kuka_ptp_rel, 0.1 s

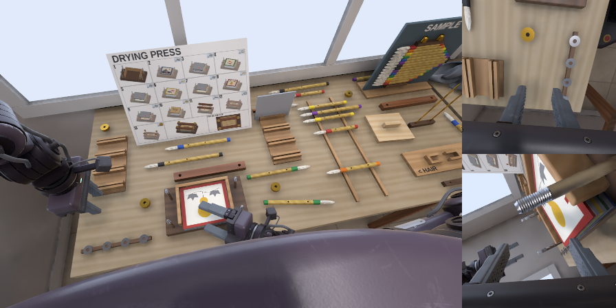R joints 19 54 -102 121 38 -1 -48, 286 16 872, 57 78 -24, -39 0 -92, 81. L joints 116 65 -130 127 -70 -1 -122, 361 270 932, -1 0 -100, -100 0 1, 35. Torso joints 760. Base. Head -12 59. Camera 120 -13 1456, 50 -10 -86, -20 -98 0

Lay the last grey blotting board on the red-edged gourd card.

R: PTP_REL {A1 -0.04, A2 0.22, A3 -0.05, A4 0.23, A5 -0.07, A6 0.11, A7 0.08}
R: GRIP(41.4)
